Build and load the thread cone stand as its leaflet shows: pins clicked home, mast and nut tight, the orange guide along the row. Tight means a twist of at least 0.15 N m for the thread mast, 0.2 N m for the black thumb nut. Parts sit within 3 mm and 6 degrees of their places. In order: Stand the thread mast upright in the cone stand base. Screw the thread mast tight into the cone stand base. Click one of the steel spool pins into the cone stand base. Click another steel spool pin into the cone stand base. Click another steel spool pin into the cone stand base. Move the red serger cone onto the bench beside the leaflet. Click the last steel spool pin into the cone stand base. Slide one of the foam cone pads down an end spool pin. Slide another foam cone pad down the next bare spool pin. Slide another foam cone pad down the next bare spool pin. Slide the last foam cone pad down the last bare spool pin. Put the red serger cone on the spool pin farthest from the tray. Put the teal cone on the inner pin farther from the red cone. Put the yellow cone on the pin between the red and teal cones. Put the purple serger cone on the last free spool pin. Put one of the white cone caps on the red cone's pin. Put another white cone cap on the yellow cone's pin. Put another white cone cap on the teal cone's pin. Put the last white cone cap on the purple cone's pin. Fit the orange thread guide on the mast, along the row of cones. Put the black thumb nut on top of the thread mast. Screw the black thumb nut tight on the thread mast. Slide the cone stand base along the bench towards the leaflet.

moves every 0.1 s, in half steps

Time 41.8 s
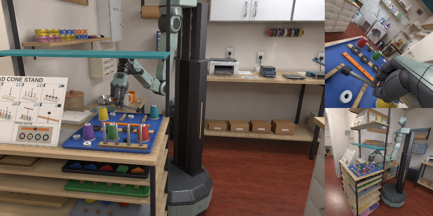C518 R439591565484598488490486402006t519544649i531568650m508569649r486552567e496590650

R431476538505500536500
R431476538505500536500
R433478536505500536500
R431476534505502536500
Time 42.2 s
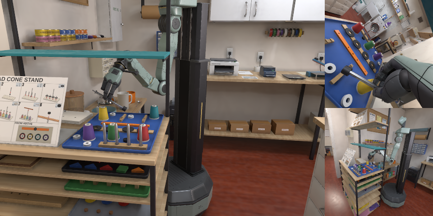C518 R422586573458590491494487401006t519544649i531568650m508569649r486552567e495590651

R430478532507502536500
R430478528507500536500
R432480524505500536500
R431482520505500536500
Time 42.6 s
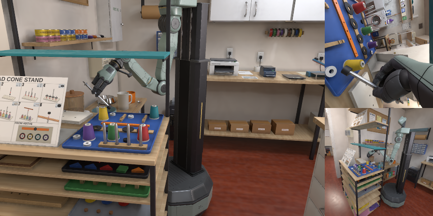C518 R406581580435576495496490401006t519544649i531568650m508569649r486552567e494590652

R431482518505500536500
R431482516505500536500
R429484512505500536500
R428484508503500536500
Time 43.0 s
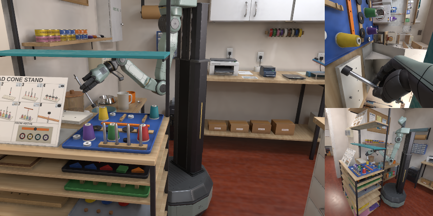C518 R389576583417556497499493400006t519544649i531568650m508569649r486552567e493590653

R430488506503500536500
R430490502503500536500
R430492498505500536500
R429494496505500536500
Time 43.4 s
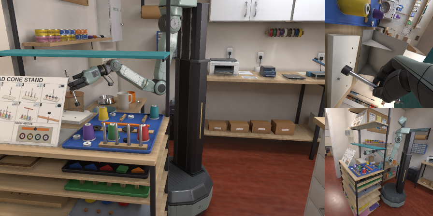C518 R372573583405532499500497400006t519544649i531568650m508569650r486552567e491590653

R437502495503500534500
R447512494502500528500
R468524497501500516500
R488530497501498508500
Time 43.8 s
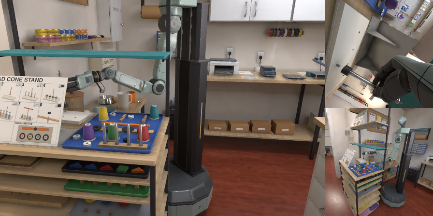C518 R362575583401517500500499400006t519544649i531568650m508569650r486552567e489589652

R498520498
hold
hold
R504504498498500502500
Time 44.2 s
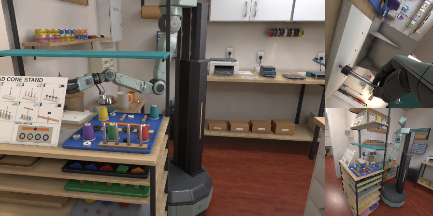C518 R362577583401515499501498400006t519544649i531568650m508569650r486552567e489589653

R504506498498500504500
R504508498
R504510500500500502500
R502510500
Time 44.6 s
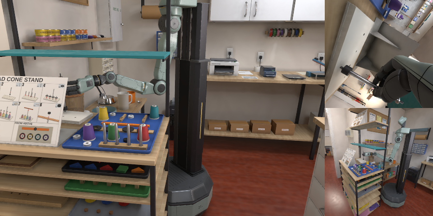C518 R362579582401512499501498400006t519544649i531568650m508569650r486552567e491590653

R500512500
hold
hold
hold
R498502500
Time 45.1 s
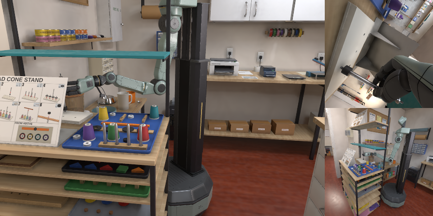C518 R362579582401512499501497400006t518544649i531568650m508569650r486552567e491590653

R500496500
R498498500
R496502500t504524491i497487495
R498506500
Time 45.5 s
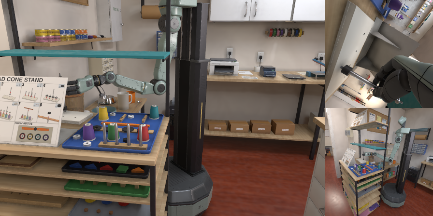C518 R362579582401512499501498400006t519544649i531568650m508569650r486552567e491590653

R500510500
R500512500
hold
hold
R498502500
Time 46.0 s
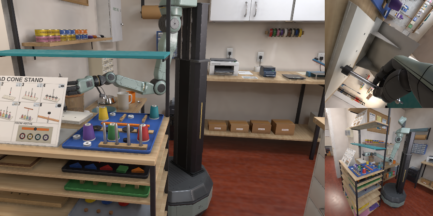C518 R362579582401512499501498400006t518544649i531568650m508569650r486552567e491590653

R498496500
hold
R496502500
R498506500
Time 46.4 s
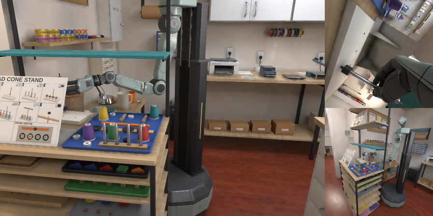C518 R361579582401512499501498400006t519544649i531568650m508569650r486552567e490590653

R500510500
R500512500
hold
hold
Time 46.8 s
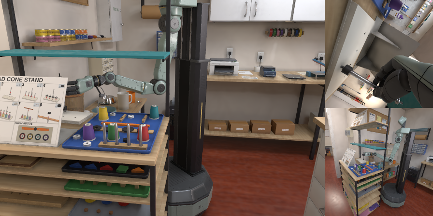C518 R361579582401512499501498400006t518544649i531568650m508569650r486552567e490590653

R500502500
R500496500
R498498500
R498502500
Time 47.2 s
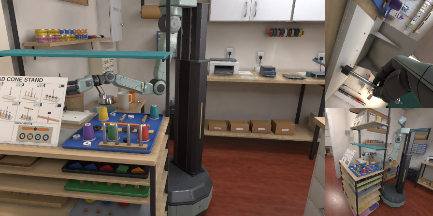C518 R361579582401513499501498400006t519544649i531568650m508569650r486552567e490590653

R500506500
R500508502
R500506500
R500502500
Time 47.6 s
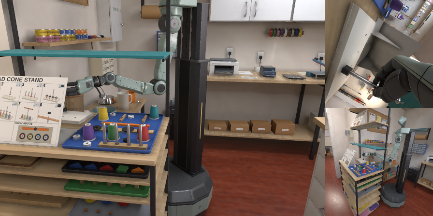C518 R362580583401513499501498400006t519544649i531568650m508569650r486552567e490590653

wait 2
R498500500
R498502500t502519494i498491497m500493497
Rt501506498i499497499m500497499
Rt500499500i500501500m500501500
hold
Ri500501500m500501500
Rt500499500m500501500
